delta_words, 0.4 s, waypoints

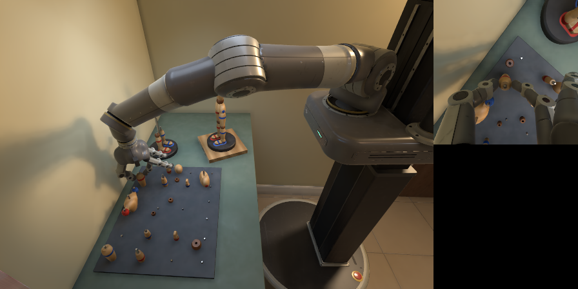R -325 615 591, -9 99 14, 85 0 53, 24, tips 0 -26 176, 30 120 161, 0 22 179, -30 119 162. Base. Camera 692, -2 63 78, 100 4 0

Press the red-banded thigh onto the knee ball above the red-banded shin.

R up 24 close 19t500523490i500492506m500466483r500493506 B500500500
